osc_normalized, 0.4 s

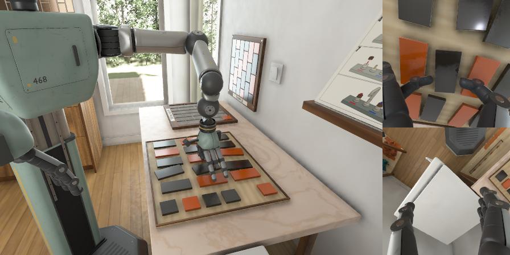R 469 -291 290, 0 0 -100, 0 100 0, 126, tips 0 -75 145, 23 74 147, 0 74 147, -23 74 147. L 489 267 32, 0 0 -100, -80 60 -1, 47, tips 0 33 129, 23 -103 129, 0 -31 131, -23 -103 129. Base. Camera 782 -355 520, -45 78 -44, 87 50 0

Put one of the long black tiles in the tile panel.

[0.000, 0.000, 0.000, 0.000, 0.000, 0.000, -1.00, 0.000, 0.000, 0.000, 0.000, 0.000, 0.000, 0.000, 0.000, 0.000, 0.000, 0.000, 0.000, 0.001, 0.010, 0.001, 0.000, 0.000, 0.000, 0.26, 0.000, 0.000, 0.000, 0.000, 0.000, 0.000, 0.000, 0.000, 0.000, 0.000, 0.000, 0.000, 0.000, 0.000, 0.000]
